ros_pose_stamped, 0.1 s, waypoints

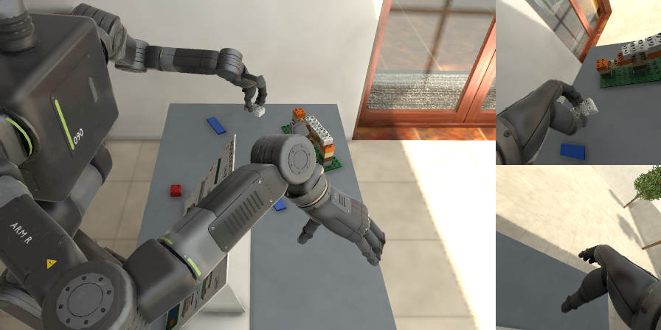R 567 -146 1095, 0 0 -100, 100 0 0, 96, tips 15 -12 123, 21 106 124, 4 106 125, -13 107 122, -28 104 102. L 331 533 881, 0 -1 -100, -50 -87 1, 26, tips 16 -28 124, 24 -69 125, 7 -69 125, -10 -43 56, -21 -38 54. Base. Camera 478 -599 1688, -11 72 -69, 99 15 0
right_pose: {position: {x: 0.5669, y: -0.1458, z: 1.0951}, orientation: {x: 0.706, y: 0.708, z: -0.001, w: 0.002}}
right_gripper: {position: 0.0960}
right_thumb: {thumb_x: 0.0149, thumb_y: -0.0121, thumb_z: 0.1231}
right_index: {index_x: 0.0211, index_y: 0.1057, index_z: 0.1242}
right_middle: {middle_x: 0.0040, middle_y: 0.1063, middle_z: 0.1253}
right_ring: {ring_x: -0.0125, ring_y: 0.1067, ring_z: 0.1216}
right_little: {little_x: -0.0281, little_y: 0.1044, little_z: 0.1022}
left_pose: {position: {x: 0.3308, y: 0.5325, z: 0.8813}, orientation: {x: 0.966, y: -0.257, z: -0.002, w: 0.003}}
left_gripper: {position: 0.0256}
left_thumb: {thumb_x: 0.0157, thumb_y: -0.0280, thumb_z: 0.1236}
left_index: {index_x: 0.0239, index_y: -0.0686, index_z: 0.1254}
left_middle: {middle_x: 0.0068, middle_y: -0.0686, middle_z: 0.1246}
left_ring: {ring_x: -0.0098, ring_y: -0.0432, ring_z: 0.0564}
left_little: {little_x: -0.0207, little_y: -0.0379, little_z: 0.0537}
base: {forward: 0.0000, left: 0.0000, turn_left: 0.000}

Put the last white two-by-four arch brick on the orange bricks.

right_pose: {position: {x: 0.5663, y: -0.1460, z: 1.0953}, orientation: {x: 0.707, y: 0.707, z: -0.001, w: 0.000}}
right_thumb: {thumb_x: 0.0149, thumb_y: -0.0120, thumb_z: 0.1231}
left_pose: {position: {x: 0.4281, y: 0.5478, z: 0.8996}, orientation: {x: 0.916, y: -0.400, z: 0.001, w: 0.004}}
left_gripper: {position: 0.0109}
left_thumb: {thumb_x: 0.0181, thumb_y: -0.0550, thumb_z: 0.1133}
left_index: {index_x: 0.0220, index_y: -0.0533, index_z: 0.1211}
left_middle: {middle_x: 0.0060, middle_y: -0.0539, middle_z: 0.1196}
left_ring: {ring_x: -0.0100, ring_y: -0.0435, ring_z: 0.0559}
left_little: {little_x: -0.0202, little_y: -0.0379, little_z: 0.0541}
base: {forward: 0.0007, left: 0.0003, turn_left: 0.000}
